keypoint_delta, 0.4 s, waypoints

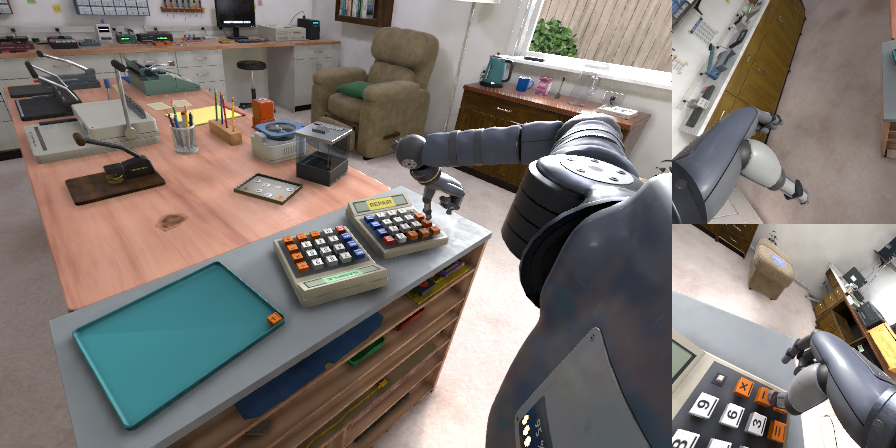R 295 467 791, 10 99 3, 94 -11 33, 29, tips 15 17 124, 15 77 126, 6 44 70, -10 40 63, -21 39 56. L -258 240 -26, 0 100 0, 98 0 -19, 96, tips 15 12 123, 21 -106 124, 4 -106 125, -13 -107 122, -28 -104 102. Base. Camera 534, 3 55 84, 100 -6 0

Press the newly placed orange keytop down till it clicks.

R503518501498500499506498502t500499500i500501500m500499504r500500503l500500503 L500500500 B500500500
